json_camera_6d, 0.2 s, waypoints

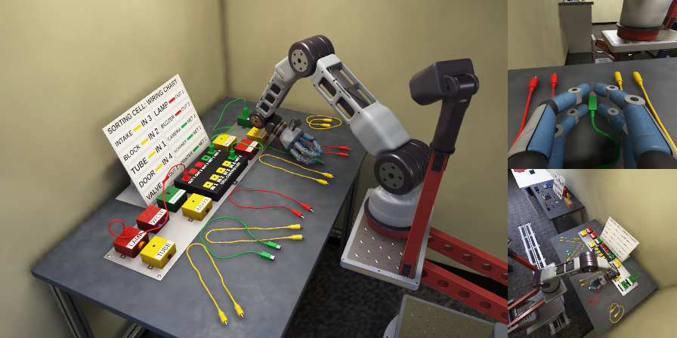R 228 -48 1565, 79 60 -13, -51 52 -68, 4, tips 18 -10 147, 18 10 147, -18 14 148, -18 -13 148. Base. Camera 930, -2 -80 -60
{"arm": {"position": [0.228, -0.048, 1.565], "rotation": [0.344, -0.605, -0.718, -0.514, 0.518, -0.683], "gripper": 0.004, "thumb": [0.018, -0.010, 0.147], "index": [0.018, 0.010, 0.147], "middle": [-0.018, 0.014, 0.148], "ring": [-0.018, -0.013, 0.148]}, "base": [0.000, 0.000, 0.000]}

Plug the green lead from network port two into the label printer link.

{"arm": {"position": [0.228, -0.062, 1.555], "rotation": [0.343, -0.605, -0.718, -0.514, 0.519, -0.683], "gripper": 0.004, "thumb": [0.018, -0.010, 0.147], "index": [0.018, 0.010, 0.147], "middle": [-0.018, 0.006, 0.146], "ring": [-0.018, -0.007, 0.146]}, "base": [0.000, 0.000, 0.000]}
